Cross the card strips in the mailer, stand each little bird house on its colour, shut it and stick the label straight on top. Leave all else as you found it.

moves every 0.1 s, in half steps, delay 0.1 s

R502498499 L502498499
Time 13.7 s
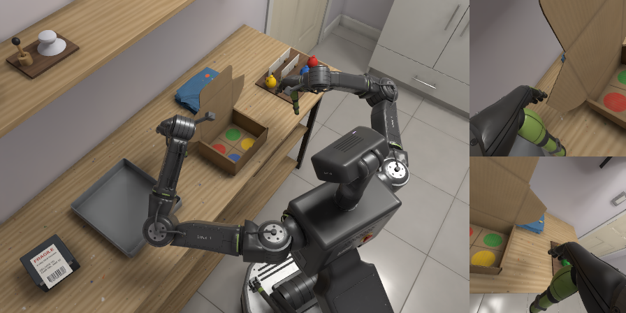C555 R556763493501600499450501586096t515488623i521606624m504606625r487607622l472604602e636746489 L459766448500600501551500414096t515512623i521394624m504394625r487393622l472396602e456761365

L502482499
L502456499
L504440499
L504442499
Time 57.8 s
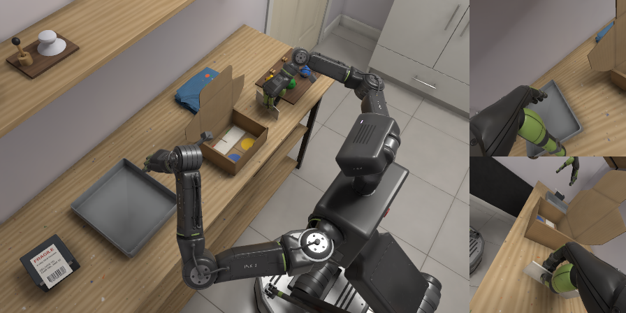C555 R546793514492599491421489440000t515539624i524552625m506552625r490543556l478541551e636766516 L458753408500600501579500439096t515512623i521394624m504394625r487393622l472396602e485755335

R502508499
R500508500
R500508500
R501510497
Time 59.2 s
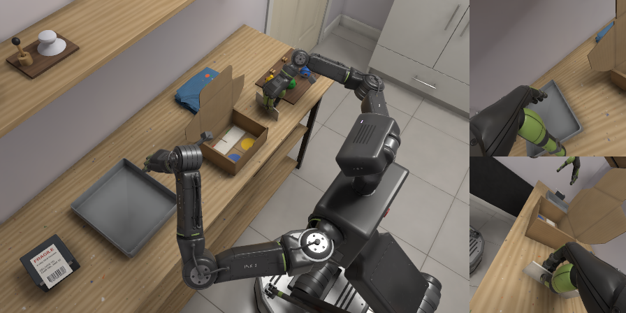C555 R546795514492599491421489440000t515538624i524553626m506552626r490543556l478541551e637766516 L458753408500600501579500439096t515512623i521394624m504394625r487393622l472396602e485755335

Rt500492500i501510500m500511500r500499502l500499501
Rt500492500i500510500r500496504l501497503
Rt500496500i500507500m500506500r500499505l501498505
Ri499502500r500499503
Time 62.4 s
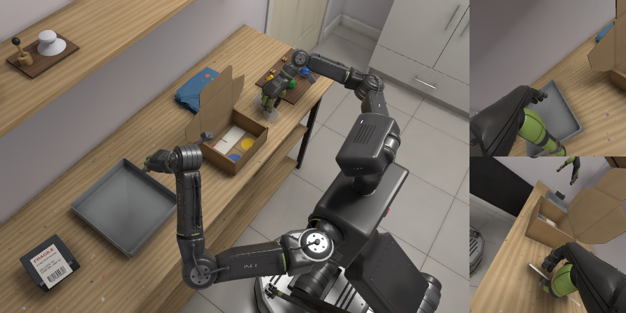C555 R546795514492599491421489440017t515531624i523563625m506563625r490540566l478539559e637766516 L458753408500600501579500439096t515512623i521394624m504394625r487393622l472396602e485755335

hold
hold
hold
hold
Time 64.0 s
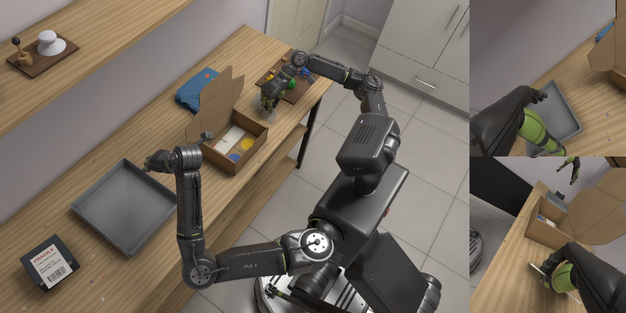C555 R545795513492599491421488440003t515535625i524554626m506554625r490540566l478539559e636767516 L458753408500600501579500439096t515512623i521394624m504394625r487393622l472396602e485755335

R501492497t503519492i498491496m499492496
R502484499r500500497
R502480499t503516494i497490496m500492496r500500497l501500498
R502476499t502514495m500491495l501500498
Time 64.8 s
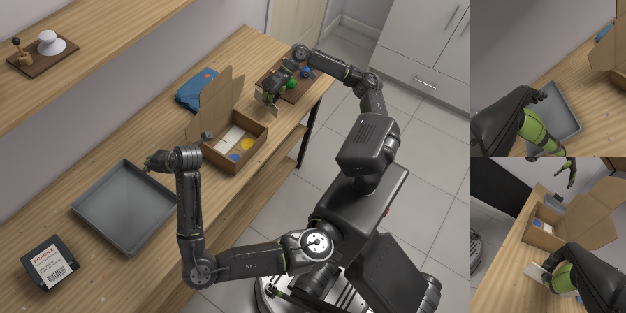C555 R545788513492599491421488440000t515540623i523553625m507553625r490540559l479539554e635765517 L458753408500600501579500439096t515512623i521394624m504394625r487393622l472396602e485755335

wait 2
Rr499501498l500501499
R501494497
R501478497
R502460499
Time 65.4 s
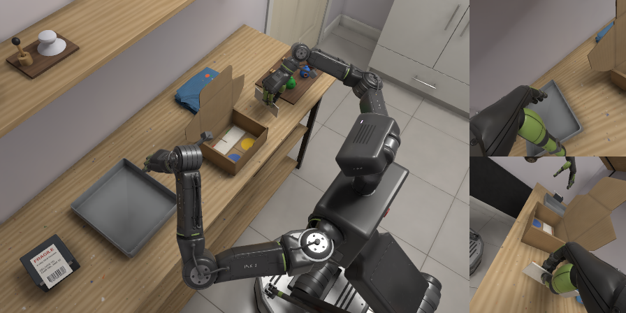C555 R545787513493599491421489440000t515540623i523553625m507553625r490542556l478541552e634764517 L458753408500600501579500439096t515512623i521394624m504394625r487393622l472396602e485755335

R503458503500502500500t503514495r500502499l500501499
R505462509500506500500
R512460526500516500500
R522456543500526500500
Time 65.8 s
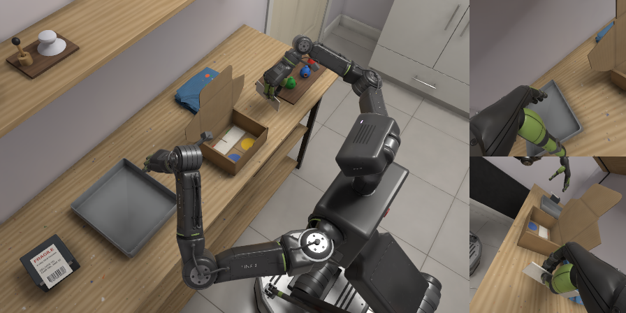C555 R546778515492599491418489443000t515540623i523553625m507553625r490543556l478542551e633762517 L458753408500600501579500439096t515512623i521394624m504394625r487393622l472396602e485755335

R528454556500532500500
R528454564500534500500e520478498
R530458568500534500500e518476498 Le501498497
R530464570500534500500
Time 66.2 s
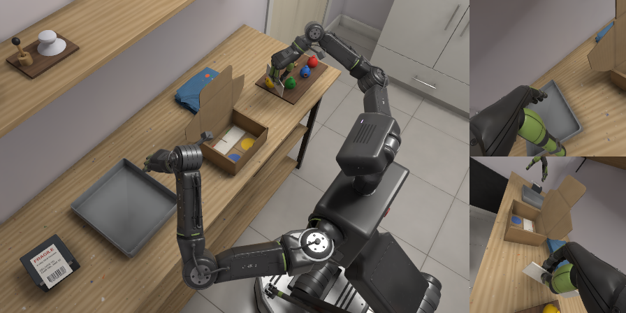C555 R552769528490599493407488465000t515540623i523553625m507553625r490543555l478542551e637758517 L458753408500600501579500439096t515512623i521394624m504394625r487393622l472396602e485755335

R529472573500536500500
R530476575500536500500
R530486577500534500500
R528494577502534499500
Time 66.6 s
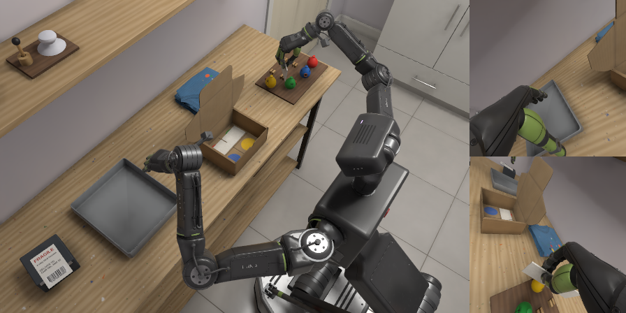C555 R558763545489599495401489491000t515540623i523553625m507553625r490543555l478542551e640755516 L458753408500600501579500439096t515512623i521394624m504394625r487393622l472396602e485755335

R526504578502534499500
R528512577500534500500
R528522575499534498500
R527530573501534497500e504500499
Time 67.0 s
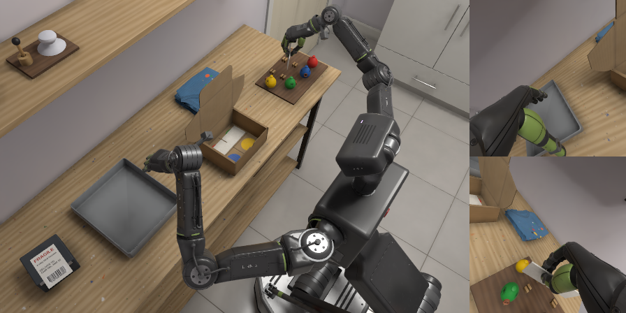C555 R564765563488599498402489517000t515540623i523553625m507553625r490543555l478542551e641754516 L458753408500600501579500439096t515512623i521394624m504394625r487393622l472396602e485755335

R526536569502534499500e506502500
R527540567502536499500e506506500
R526550563502536499500
R524552555500532500500
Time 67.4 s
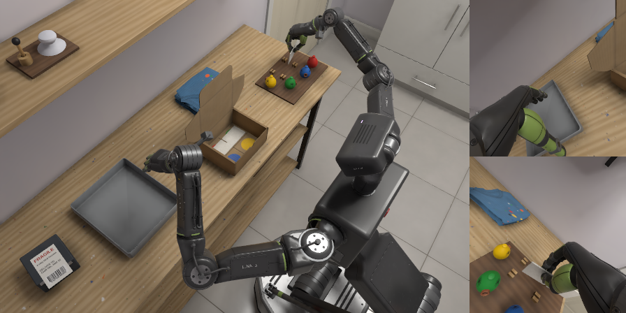C555 R570775579490599501410490543000t515540623i523553625m507553625r490543555l478542551e641755516 L458753408500600501579500439096t515512623i521394624m504394625r487393622l472396602e485755335

R518546543500526500500
R511536528502520499500
R506518513502512499500
hold
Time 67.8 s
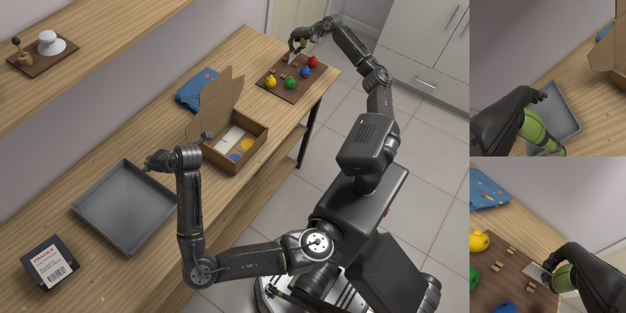C555 R574785588490599503419490559000t515540623i523553625m507553625r490543555l478542551e642758516 L458753408500600501580500439096t515512623i521394624m504394625r487393622l472396602e485755335

hold
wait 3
R499496496m499490495
hold
hold
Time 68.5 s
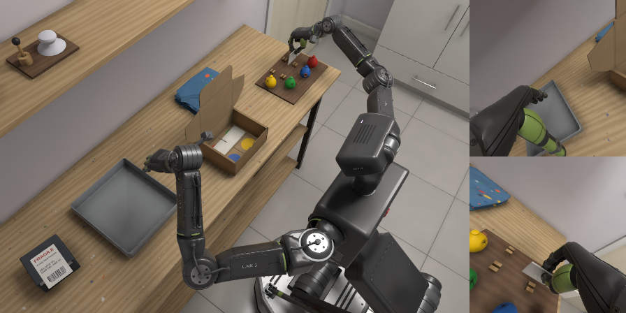C555 R574785588490599503420490559000t515540623i523553625m507553625r490543555l478542551e642758516 L458753408500600501579500439096t515512623i521394624m504394625r487393622l472396602e485755335

hold
R507502489502500499500
R513506481
R514510483
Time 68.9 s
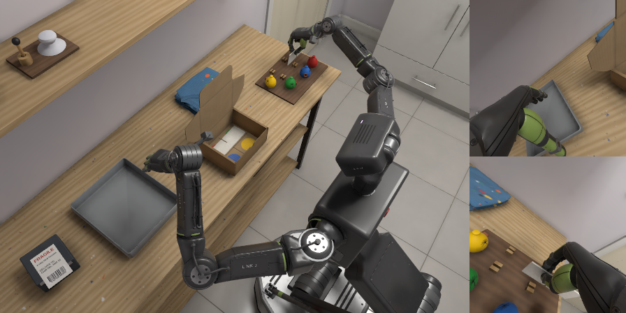C555 R574785587490599504420490559000t515540623i523553625m508553625r490543555l478542551e644758516 L458753408500600501579500439096t515512623i521394624m504394625r487393622l472396602e485755335

R507510487
R502506493
hold
hold
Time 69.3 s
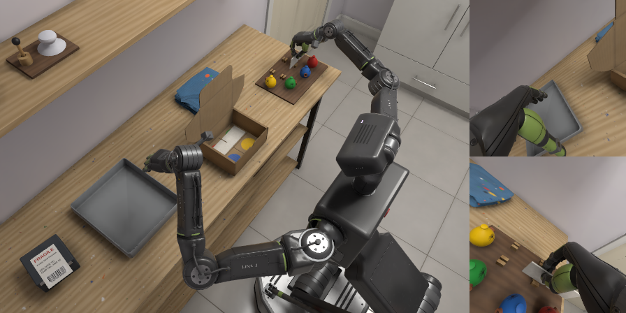C555 R576787585490599504420490559000t515540623i523553625m508553625r490543555l478542551e648759515 L458753408500600501580500439096t515512623i521394624m504394625r487393622l472396602e485755335

hold
R501498497502500499500
R502500499501498497500i499491497m498490494
R502502499501498497500
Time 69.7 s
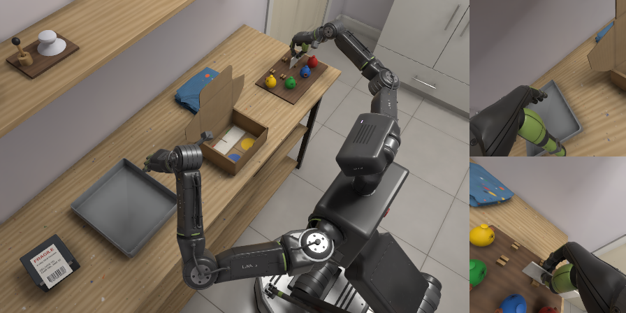C555 R576788585491599504420490559000t515540623i523553625m508553625r490543555l478542551e648759515 L458753408500600501579500439096t515512623i521394624m504394625r487393622l472396602e485755335

R499502498
R501504497
R501506497
R501508497
